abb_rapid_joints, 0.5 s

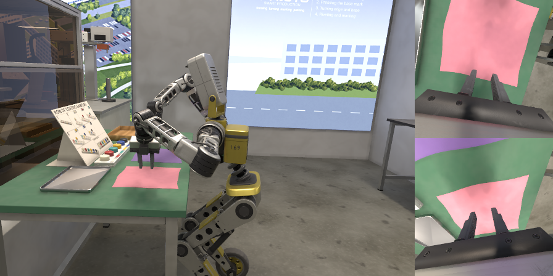R joints 143 -9 -119 93 -21 49 -35, 314 151 90, -6 29 -96, -98 -18 0, 34. L joints 98 100 -72 125 118 -101 -48, 274 354 89, 6 -29 -96, -98 -18 0, 33. Torso joints 221. Base. Camera -105 1417 460, 13 -97 -22, -99 -14 5
T_ROB_R: MoveAbsJ [142.9,-8.9,-119.2,92.9,-20.5,49.2,-34.5], vmax, fine, tool0;
T_ROB_R: g_MoveTo 34.0;
T_ROB_L: MoveAbsJ [97.7,100.0,-71.6,124.7,118.0,-100.6,-48.3], vmax, fine, tool0;
T_ROB_L: g_MoveTo 33.1;
Set_torso [220.7];
Set_base [0.0,0.0,0.0];

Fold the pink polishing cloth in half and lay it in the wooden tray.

T_ROB_R: MoveAbsJ [140.9,-10.2,-120.8,95.1,-22.1,44.7,-33.9], vmax, fine, tool0;
T_ROB_L: MoveAbsJ [94.6,102.0,-75.0,126.6,114.9,-95.4,-50.8], vmax, fine, tool0;
Set_base [0.1,0.0,0.0];
